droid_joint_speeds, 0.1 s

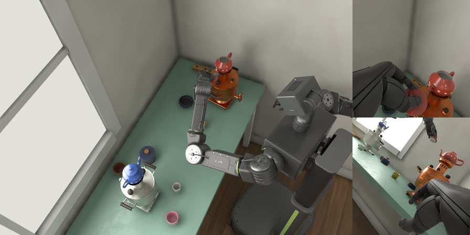R joints -51 39 23 108 130 -44 -96, 289 -329 67, 36 42 -83, 68 49 54, 19, tips 13 17 104, 13 62 105, 5 36 63, -9 34 55, -18 33 50. L joints 65 17 -47 97 57 -69 69, 563 -74 395, -11 -72 -69, -99 15 0, 4, tips 14 -26 104, 14 -48 105, 6 -37 53, -8 -36 47, -18 -35 43. Torso joints 759. Base. Camera -131 777 1748, 42 -35 -84, -74 -67 -9

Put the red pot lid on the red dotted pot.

[-0.01, 0.00, 0.01, 0.01, 0.00, 0.01, 0.01, 0.75, 0.000, 0.000, 0.000, 0.000, 0.000, 0.000, 0.000, 0.000, 0.000, 0.000, 0.000, 0.000, 0.000, 0.000, 0.000, 0.49, -0.50, -0.46, -0.83, 0.05, 0.39, 0.11, 1.00, 0.000, 0.000, 0.000, 0.000, 0.000, 0.000, 0.000, 0.000, 0.000, 0.000, 0.000, 0.000, 0.000, 0.000, 0.000, -0.003, 0.000, 0.000, 0.00]
